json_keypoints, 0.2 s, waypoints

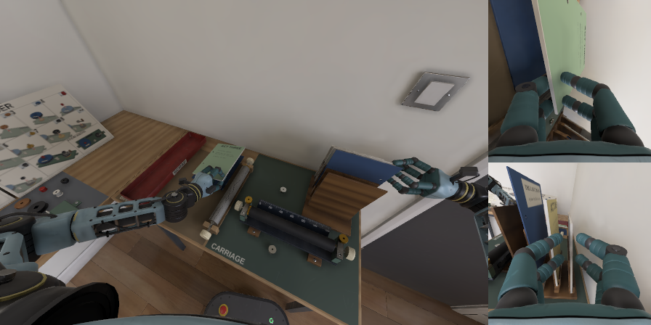R 522 -382 195, 32 95 1, 93 -32 17, 18, tips 19 -17 131, 19 17 131, -19 17 131, -19 -17 131. L 522 174 80, 89 -30 -34, 36 3 93, 0, tips 19 -5 125, 19 -19 134, -19 -17 134, -19 -4 120. Base. Camera 131 12 585, 67 11 -74, 16 -99 0
{"right": {"points": [483.6, -495.1, 194.0, 504.8, -375.5, 191.6, 540.2, -387.7, 198.2], "thumb": [18.6, -17.2, 131.2], "index": [18.6, 17.0, 130.9], "middle": [-18.6, 16.8, 130.7], "ring": [-18.6, -16.6, 130.7]}, "left": {"points": [415.2, 209.7, 120.6, 525.8, 174.1, 88.9, 518.5, 173.6, 70.3], "thumb": [19.2, -5.5, 125.2], "index": [18.6, -19.3, 134.3], "middle": [-18.6, -16.8, 134.4], "ring": [-18.6, -4.4, 120.2]}, "base": [0.0, 0.0, 0.000]}

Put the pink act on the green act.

{"right": {"points": [498.3, -472.9, 194.4, 515.7, -352.7, 191.6, 551.5, -363.7, 198.2], "thumb": [18.6, -17.6, 130.9], "index": [18.6, 16.8, 131.2], "middle": [-18.6, 17.2, 130.7], "ring": [-18.6, -16.9, 130.8]}, "left": {"points": [415.6, 215.2, 111.9, 526.6, 179.9, 81.4, 519.7, 180.2, 62.6], "thumb": [19.3, -14.4, 119.1], "index": [18.6, -2.8, 129.1], "middle": [-18.6, -4.9, 130.7], "ring": [-18.6, -14.7, 112.4]}, "base": [0.0, 0.2, 0.000]}
